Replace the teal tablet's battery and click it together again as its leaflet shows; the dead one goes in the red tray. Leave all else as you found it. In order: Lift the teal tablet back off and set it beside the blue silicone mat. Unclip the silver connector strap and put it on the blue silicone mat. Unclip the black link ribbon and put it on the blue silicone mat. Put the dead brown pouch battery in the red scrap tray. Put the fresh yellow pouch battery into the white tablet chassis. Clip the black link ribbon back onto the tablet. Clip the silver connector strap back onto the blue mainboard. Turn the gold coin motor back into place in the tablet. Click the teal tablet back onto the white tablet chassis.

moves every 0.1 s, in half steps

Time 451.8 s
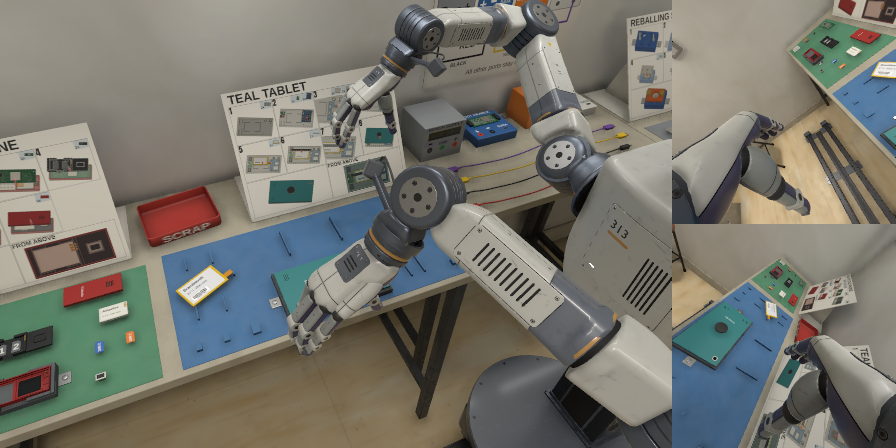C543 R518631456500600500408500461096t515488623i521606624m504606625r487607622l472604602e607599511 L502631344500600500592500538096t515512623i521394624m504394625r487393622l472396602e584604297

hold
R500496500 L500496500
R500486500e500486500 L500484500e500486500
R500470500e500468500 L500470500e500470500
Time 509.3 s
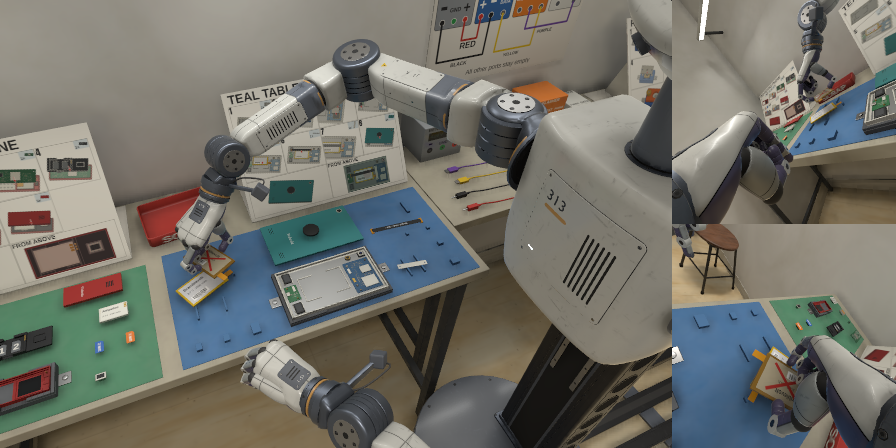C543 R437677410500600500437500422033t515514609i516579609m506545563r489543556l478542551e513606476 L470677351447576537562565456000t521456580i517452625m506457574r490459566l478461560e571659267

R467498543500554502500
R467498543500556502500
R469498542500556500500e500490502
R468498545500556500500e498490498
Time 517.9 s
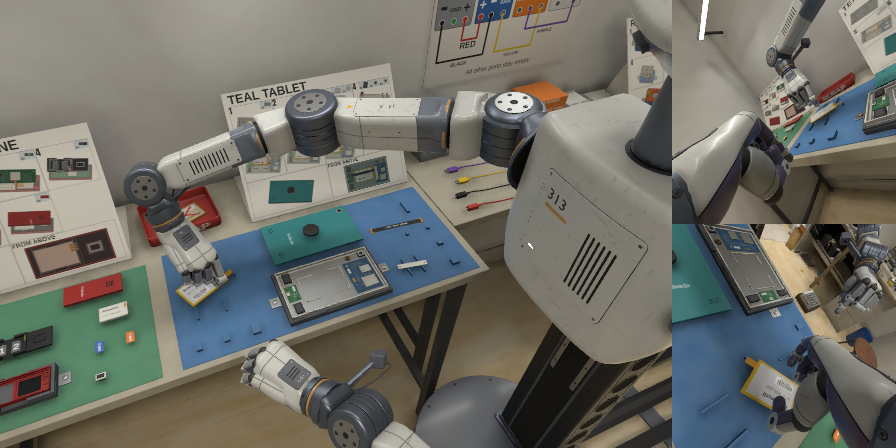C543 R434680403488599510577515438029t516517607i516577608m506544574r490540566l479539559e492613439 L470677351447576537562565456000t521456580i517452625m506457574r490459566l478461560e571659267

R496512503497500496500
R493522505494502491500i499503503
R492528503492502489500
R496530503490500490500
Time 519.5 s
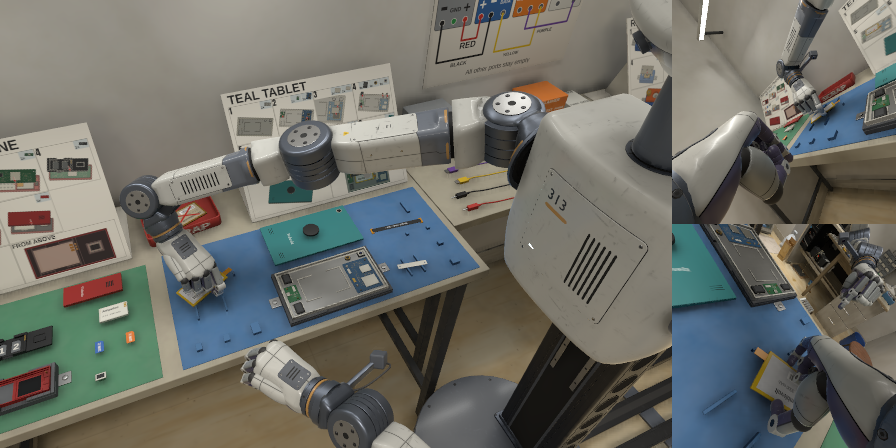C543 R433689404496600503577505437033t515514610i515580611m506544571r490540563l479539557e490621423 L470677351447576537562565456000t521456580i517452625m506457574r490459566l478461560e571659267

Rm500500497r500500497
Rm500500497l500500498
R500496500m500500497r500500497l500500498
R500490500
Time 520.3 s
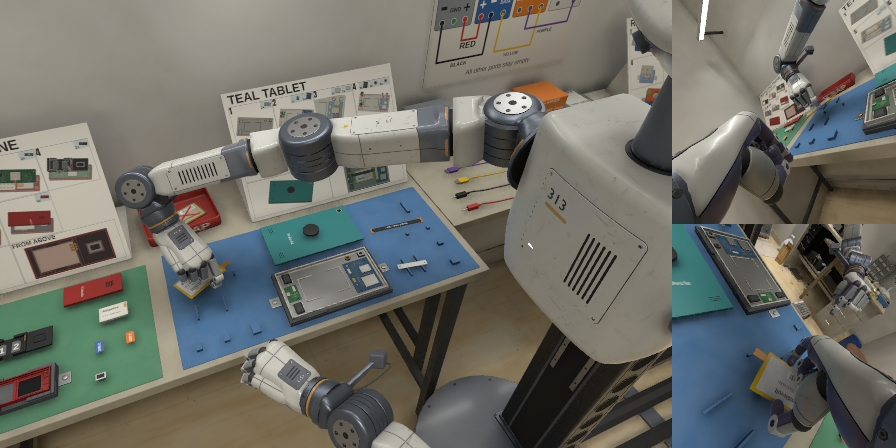C543 R433682404498600502577502437033t515513610i516580611m506544564r490541557l478541552e490618425 L470677351447576537562565456000t521456580i517452625m506457574r490459566l478461560e571659267

R500470498m500501498r500501499l500501499
R498480500497500496500
R500490500
R502496498r499501499
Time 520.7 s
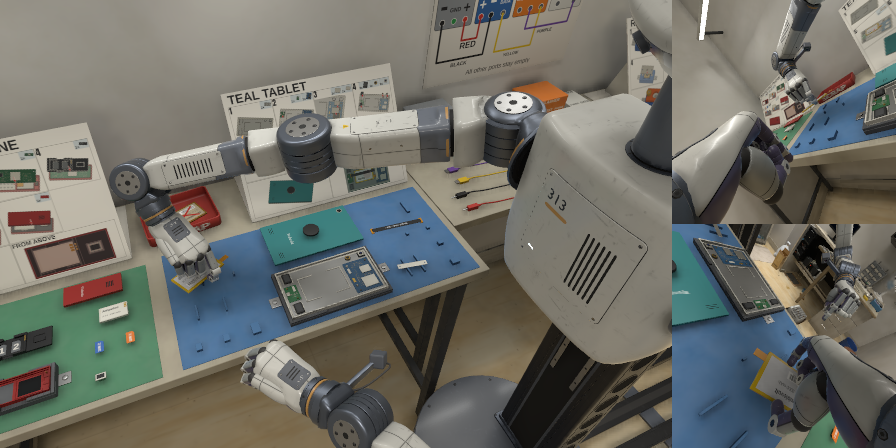C543 R433678404500600500577500437034t515513610i515580611m506545563r490542557l478542551e489616422 L470678351447576537562565456000t521456580i517452625m506457574r490459566l478461560e571659267

hold
R500500502
hold
hold
B496500500
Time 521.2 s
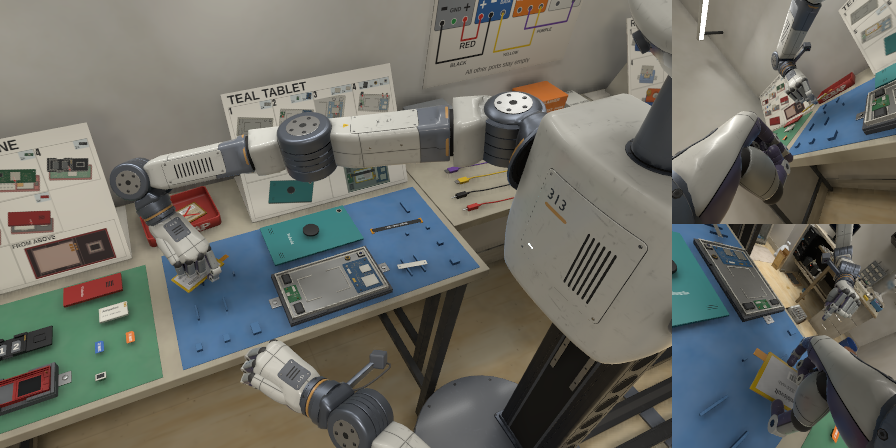C543 R433678404500600500577500437034t515513610i515580611m506545563r490542556l478542551e489616423 L470678351447576537562565456000t521456580i517452625m506457574r490459566l478461560e571659267

B486500500
B471500500
B457500500
B447500500
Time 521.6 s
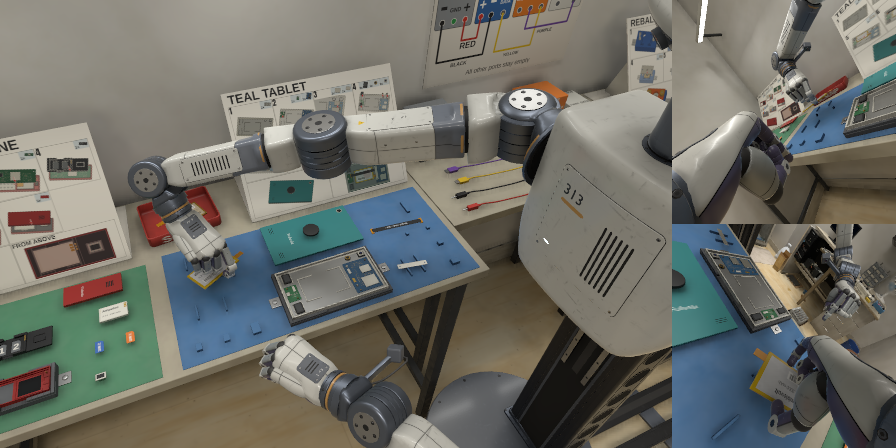C543 R443679408501600500577499437034t515513610i515580611m506545563r490542556l478542551e500616427 L480678355447577537563564456000t521456580i517452625m506457574r490459566l478461560e582659271

B443500500
B442500500
B446500500
B455500500
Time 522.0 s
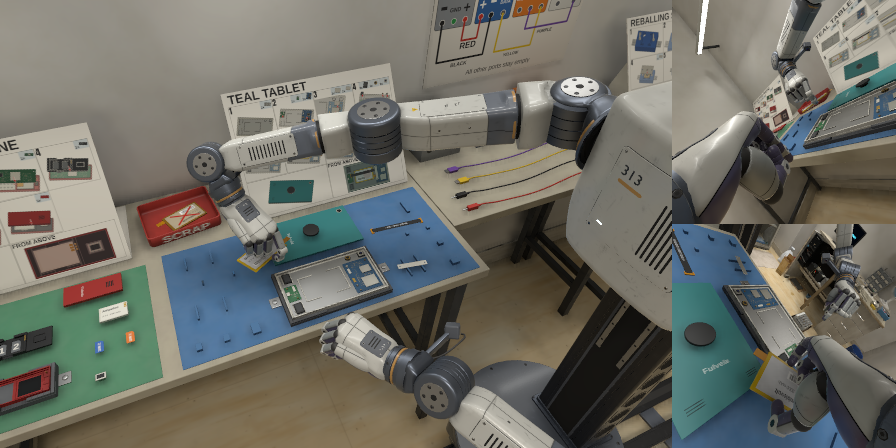C543 R466678418500600500577500437034t515513610i515580611m506545563r490542556l478542551e522616437 L504677365447576537562565456000t521456580i517452625m506457574r490459566l478461560e604659281

B467500500
B482500500
hold
hold
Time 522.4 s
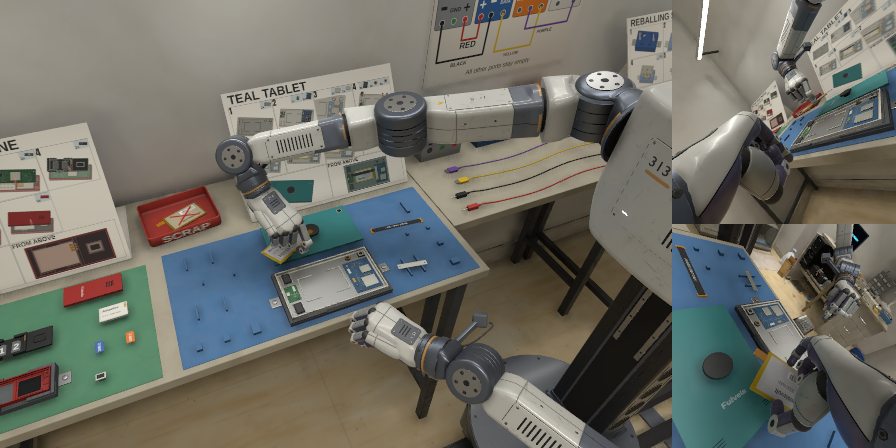C543 R476678422500600500577500437034t515513610i515580611m506545563r490542556l478542551e531616441 L513677369447576537562565456000t521456580i517452625m506457574r490459566l478461560e614659285

hold
hold
hold
hold
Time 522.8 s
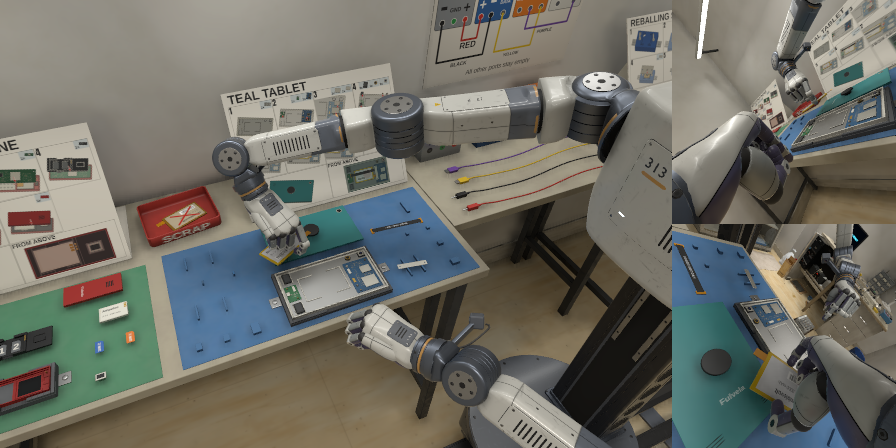C543 R475678421500600500577500437034t515513610i515580611m506545563r490542556l478542551e531616441 L512677369447576537562565456000t521456580i517452625m506457574r490459566l478461560e613659285

hold
hold
hold
hold
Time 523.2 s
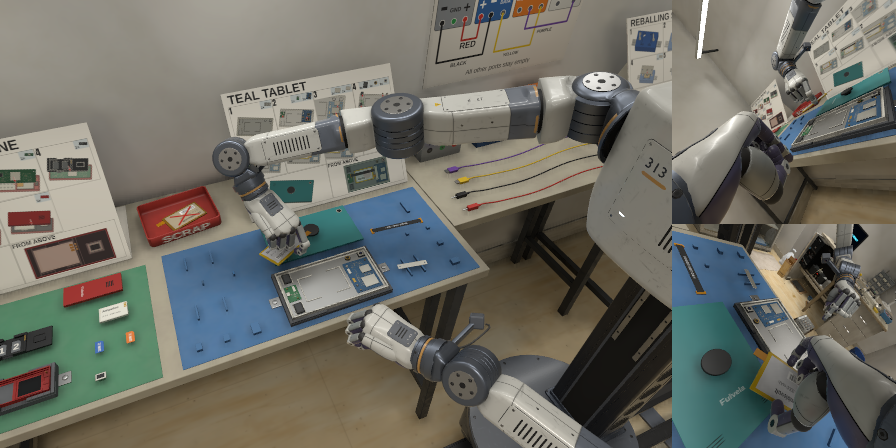C543 R475678421500600500577500437034t515513610i515580611m506545563r490542556l478542551e531616441 L512678369447576537562565456000t521456580i517452625m506457574r490459566l478461560e613659285

R507500493502506500500
R517500485504514499500
R532500476504522499500
R544498465506530499500
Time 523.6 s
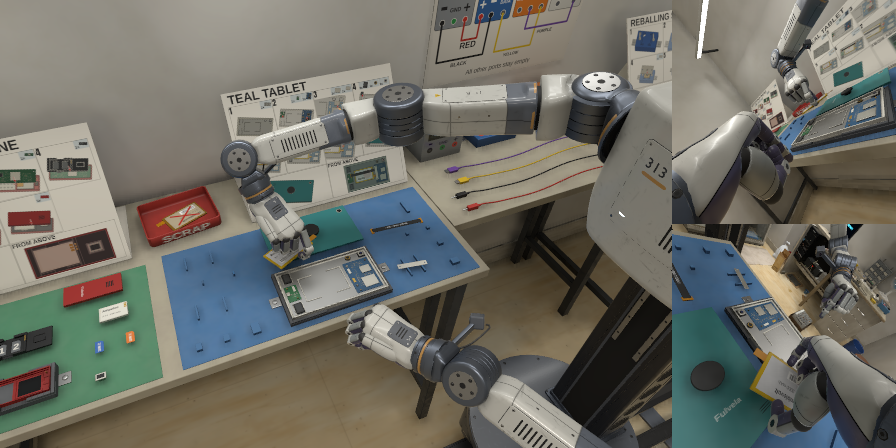C543 R478678418501600503571501430034t515513610i515580611m506545563r490542556l478542551e533616454 L512678369447576537562565456000t521456580i517452625m506457574r490459566l478461560e613659285

R553500456506536497500
R558502451505540495500
R554506453505538495500t501506500r500501500
R546512461505534495500e517496538
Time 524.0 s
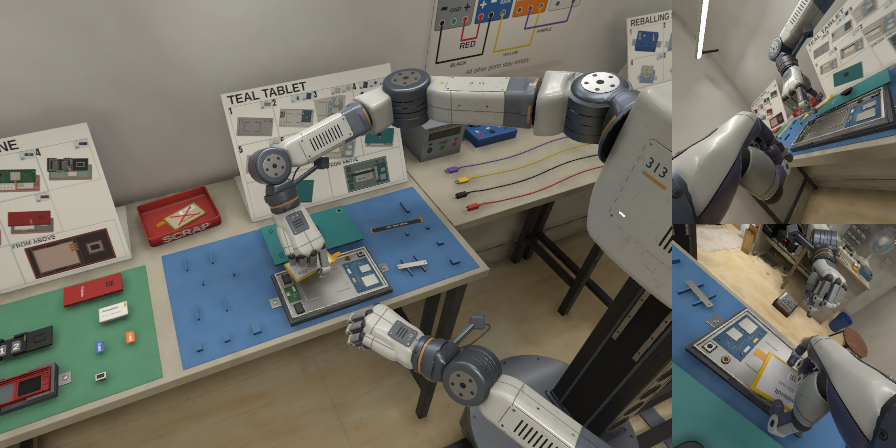C543 R491679409505600507549504413034t515513610i515580611m506545563r490542556l478542551e539617469 L512677369447576537562565456000t521456580i517452625m506457574r490459566l478461560e613659285

R535516469504524497500
R526518477500512498500
R517518485
R509516492
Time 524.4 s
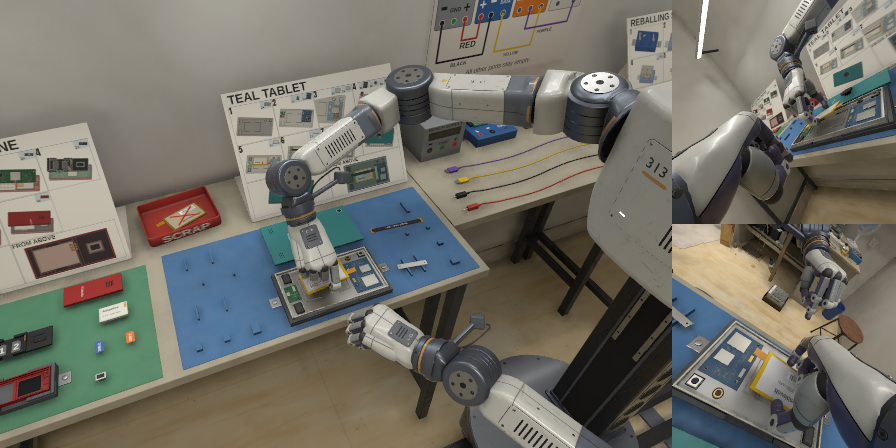C543 R497683404507599508539505408034t516514611i515580611m506545563r490543556l478542551e540617472 L512678369447576537562565456000t521456580i517452625m506457574r490459566l478461560e613659285

R504510497
hold
hold
hold
R500504498504500499500
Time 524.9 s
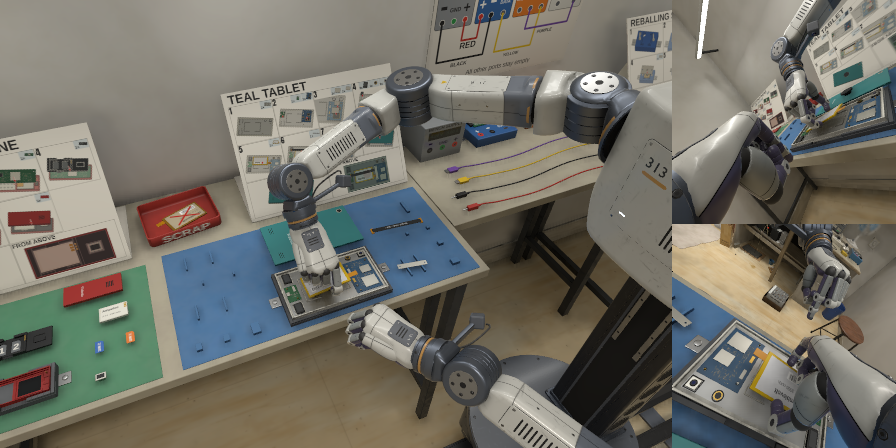C543 R497684404507599508540504408034t516514611i515580611m506545563r490543556l478542551e540618472 L512677369447576537562565456000t521456580i517452625m506457574r490459566l478461560e613659285

R498508498506500499500
R498508498
R498508500502500500500
R498506500500500502500
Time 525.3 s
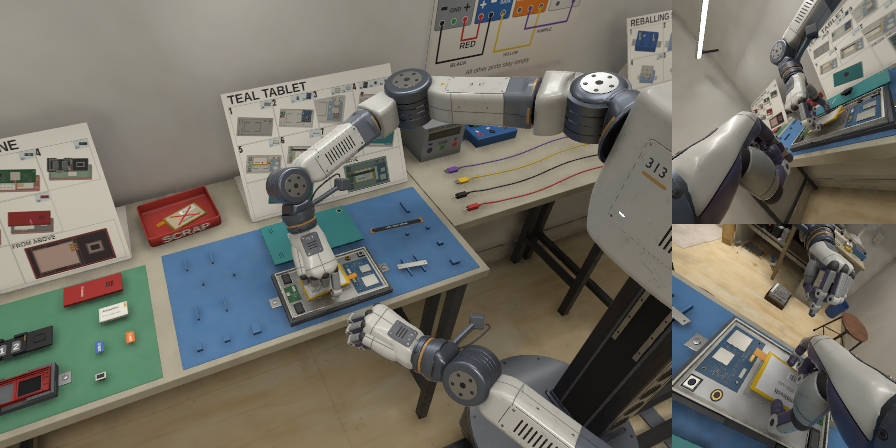C543 R497686403508599511540507408034t516514611i515580611m506545563r490543556l478542551e540619470 L512678369447576537562565456000t521456580i517452625m506457574r490459566l478461560e613659285

R498504498499500504500
R500502500497500507500
R500502502497500507500
hold
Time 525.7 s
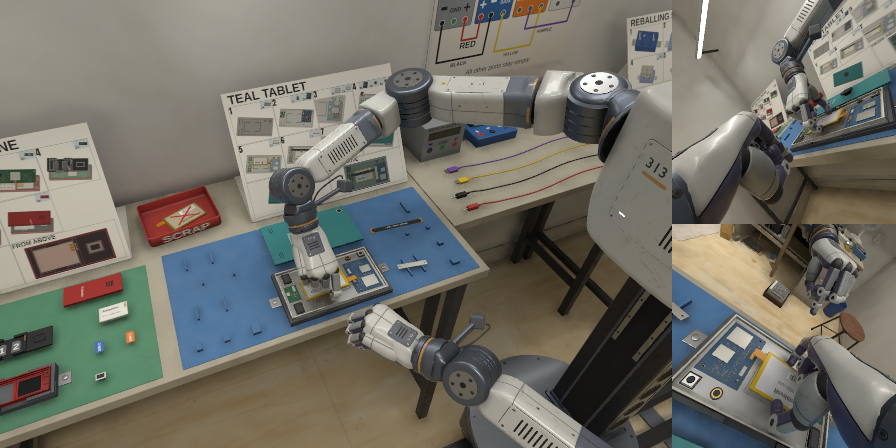C543 R496687403504599509539507408034t516514611i515580611m506545563r490543556l478542551e541619472 L512677369447576537562565456000t521456580i517452625m506457574r490459566l478461560e613659285

R502500500498500502500
hold
R500500500
Rt500504499i500497500
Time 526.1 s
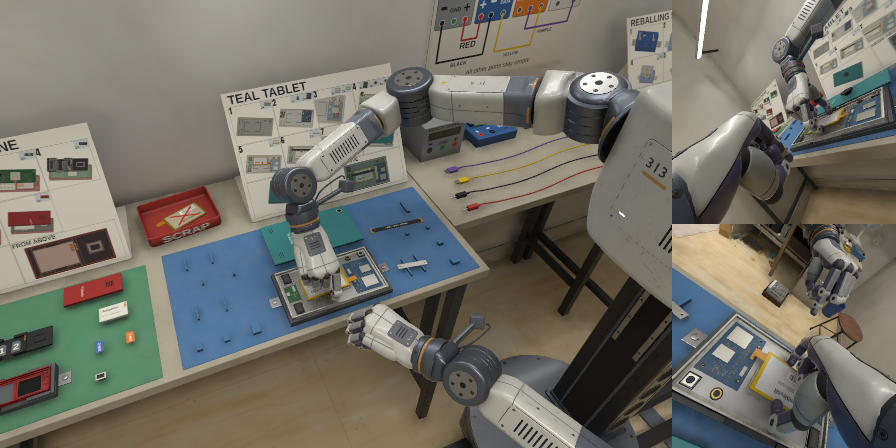C543 R497687403503600509539507408034t516514611i515580611m506545563r490543556l478542551e541619472 L512677369447576537562565456000t521456580i517452625m506457574r490459566l478461560e613659285

Rt500501500i500499500
Rt500499502i500501502
Rt500497505i500503505
Rt500498504
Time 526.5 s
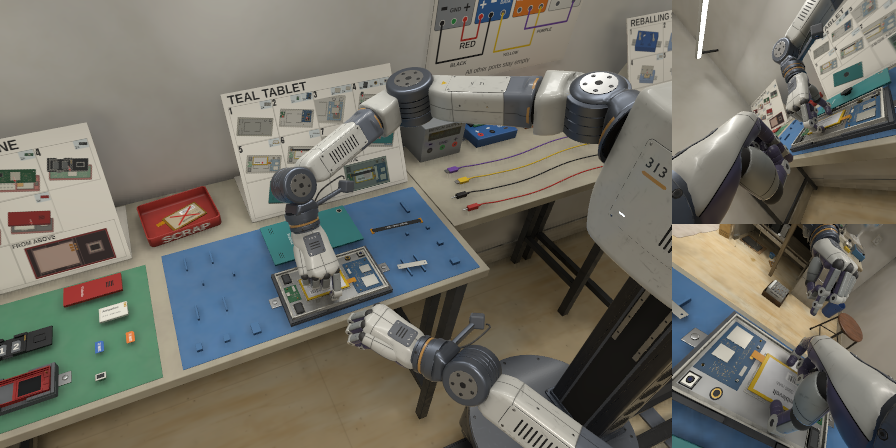C543 R497687403503600508539507408036t516512613i515581613m506545563r490543556l478542551e541619472 L512677369447576537562565456000t521456580i517452625m506457574r490459566l478461560e613659285

Rt500498503m500499503r500499502l500499502
Ri500503502
R500502500
Ri500504502r500500501
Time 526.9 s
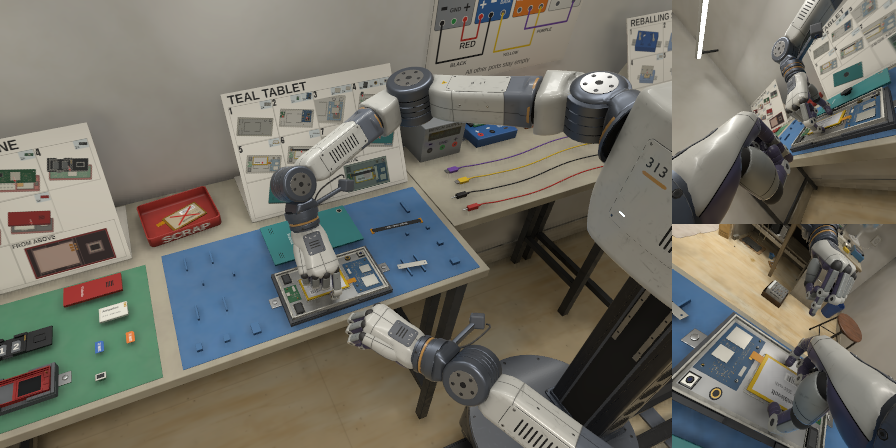C543 R496686403503600508539506408037t516511616i516581616m506544566r490542558l478541553e541619472 L512677369447576537562565456000t521456580i517452625m506457574r490459566l478461560e613659285

R500502500
R500500500i499505502
R496498503
R492496503
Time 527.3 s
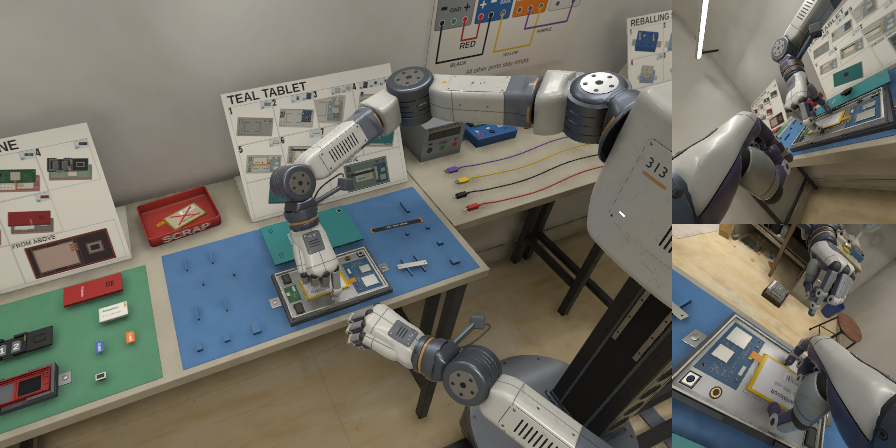C543 R496685404503600508539506408039t516510616i515585618m506544566r490542559l478541553e541618472 L512677369447576537562565456000t521456580i517452625m506457574r490459566l478461560e613659285

R493498505
R495498507i500499499m500500501r500500501l501500501
Rt499499500m500500505r500500502
R498496502i500498499m500500506l500500502
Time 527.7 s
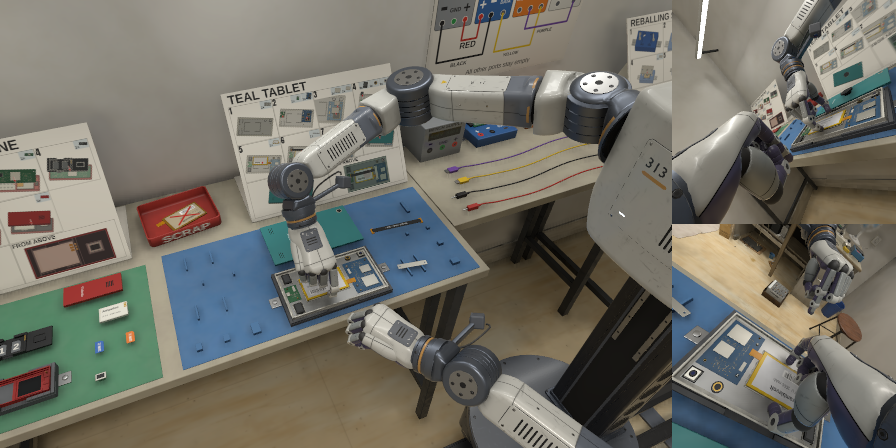C543 R495685405503600508539507408039t515510616i515585617m506543568r490542560l478541554e541618472 L512677369447576537562565456000t521456580i517452625m506457574r490459566l478461560e613659285

R502488500498500500500m500500506r500500502
R506478499494500501500m500500504r500500502l500500502
R508472501489502504500
R508472501487502506500r500500502l500500502
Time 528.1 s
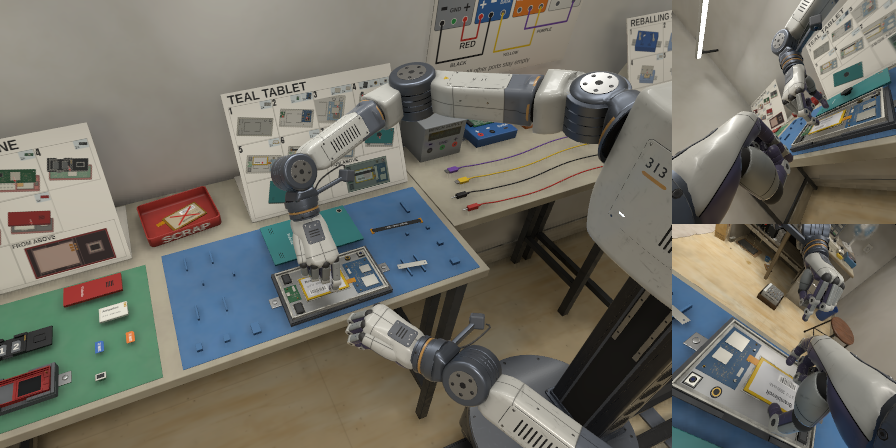C543 R496680404501600503538502408039t515510616i515584617m506543573r490542562l478541556e542617475 L512678369447576537562565456000t521456580i517452625m506457574r490459566l478461560e613659285

R504482501491502504500m500500501r500500502
R502494500r500500502l500500502
hold
Rr500499501
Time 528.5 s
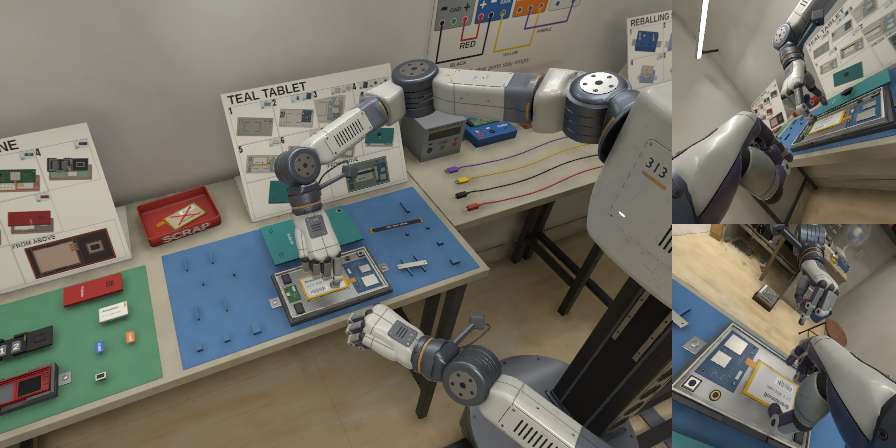C543 R497679404500600500538500407039t515510616i515584617m506543574r490542564l478541558e544617478 L512678369447576537562565456000t521456580i517452625m506457574r490459566l478461560e613659285

R500500502t501503495i501495492r500498502l501498502
R508498509t502511491i502488491
R516496519t502511491i502489492l501499501
R528494540500502500500t501510494i501490497e526484540
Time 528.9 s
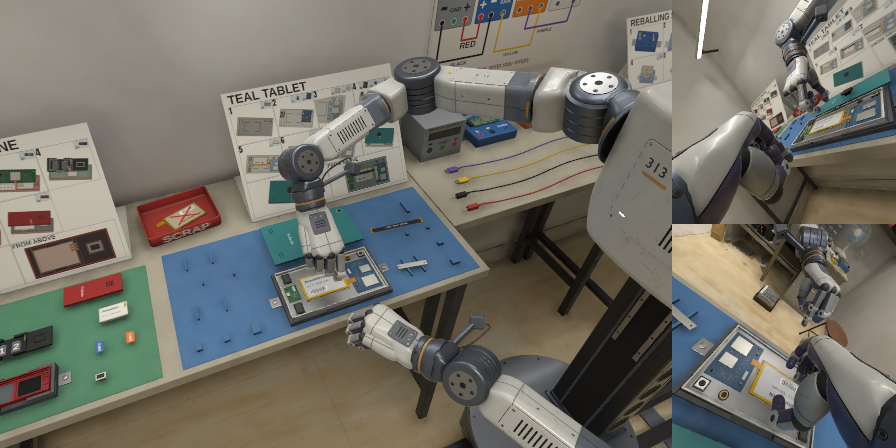C543 R499678407500600500538500407023t516520607i517573608m506543574r490540566l479539560e545616480 L512678369447576537562565456000t521456580i517452625m506457574r490459566l478461560e613659285

R539494558500504500500t501507498
R550496572500504500500t501508500i501495500
R555498579500504500500t500504501i500499500
R558500583500506498500t500498499i501497499m500500499r500500499l500500499
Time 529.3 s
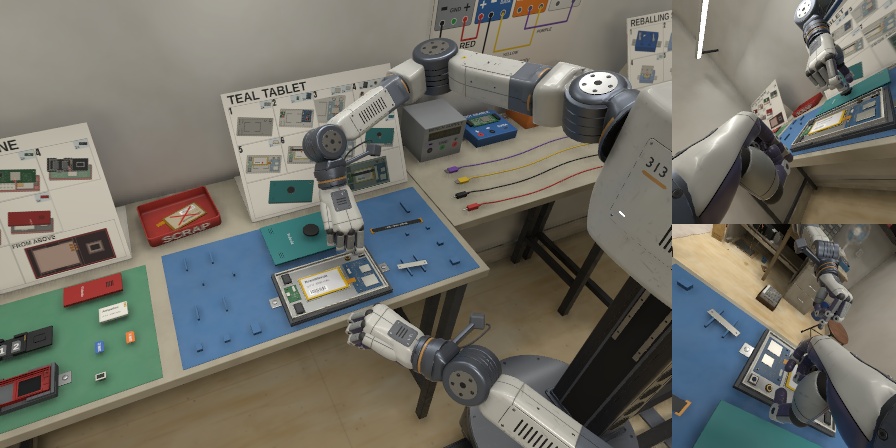C543 R510677423499600500534500406013t517527607i517568608m506543574r490540566l479539560e556612494 L512678369447576537562565456000t521456580i517452625m506457574r490459566l478461560e613659285

R558502581500506498500t500499500i500497500m499500500r500501500l501500500
R555508575500504500500t500501499m500500501l501500500
R550514570500504500500m500500501r500500501l500500501
R539520556t500501500i500499500
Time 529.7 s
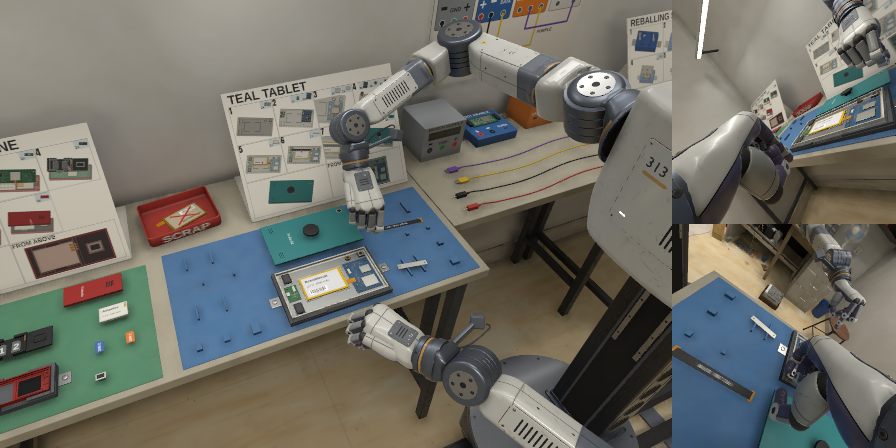C543 R521679439499600500531500405012t517527606i517565608m506543575r490540566l479539560e571607506 L512677369447576537562565456000t521456580i517452625m506457574r490459566l478461560e613659285

R530524541500502498500t500503499i500496498m500500498r500500498l500500498
R519524527t500501500i500499500m500500499r500500499l500500499
R511518516t500503499i500497499m500500498r500500498l500500499
Rt501500501i500502501m500500501r500500501l500500501
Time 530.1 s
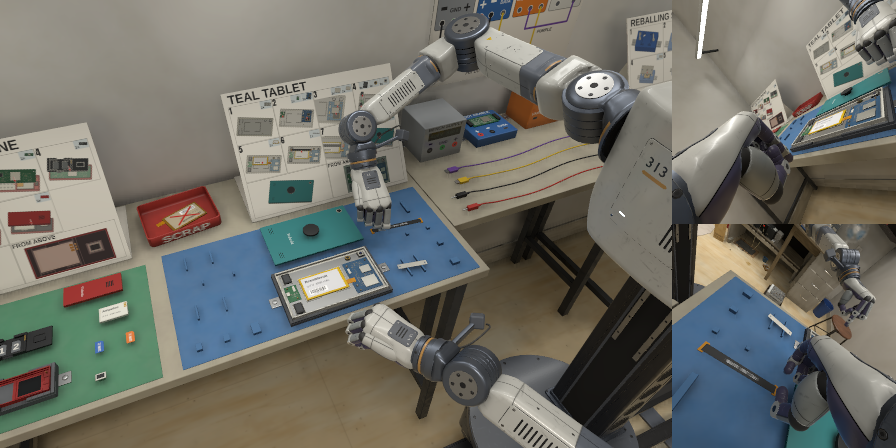C543 R525684445500600500530500405009t517529605i518563607m506543573r490540565l478539559e576605509 L512678369447576537562565456000t521456580i517452625m506457574r490459566l478461560e613659285

hold
Rt500499501
hold
R500504500
R500514500
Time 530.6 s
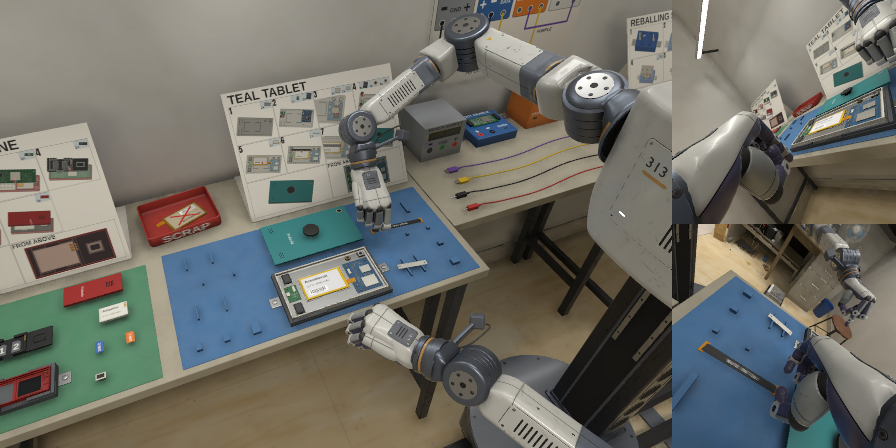C543 R525684445500600500530500405010t517529607i518565608m506543574r490540566l478539560e575605509 L512678369447576537562565456000t521456580i517452625m506457574r490459566l478461560e613659285

R500526502500502500500
R500532502
R500532502
R500524500
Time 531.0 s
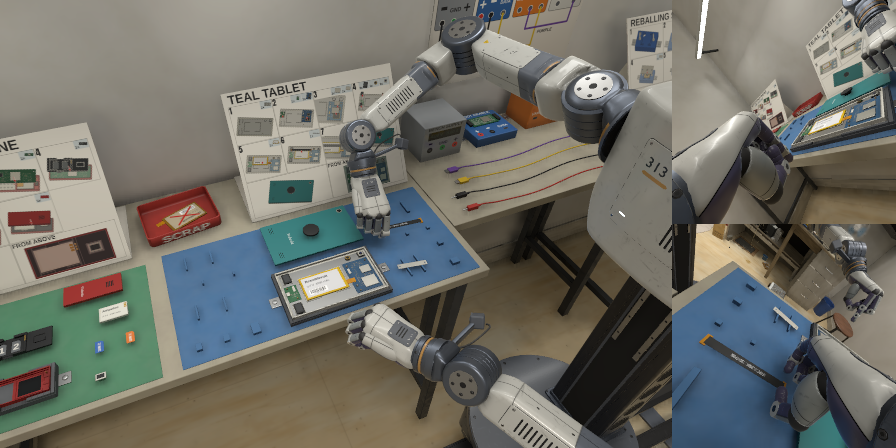C543 R524690445500600500530500404010t517529607i518565608m506543574r490540566l478539560e574607508 L512678369447576537562565456000t521456580i517452625m506457574r490459566l478461560e613659285

R502514500
R500506500
hold
hold
Rt500505500i500495500
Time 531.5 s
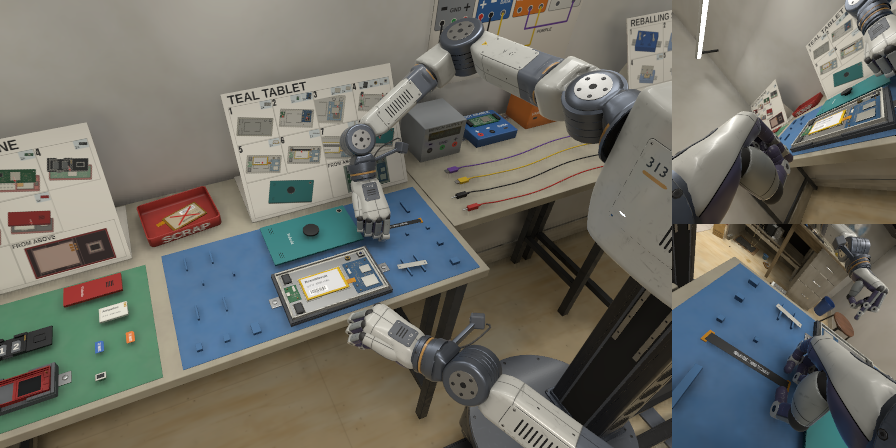C543 R525692445500600500530500404010t517529606i518565607m506543574r490540566l478539560e573607507 L512677369447576537562565456000t521456580i517452625m506457574r490459566l478461560e613659285

hold
hold
Ri500495500
Rt500501500
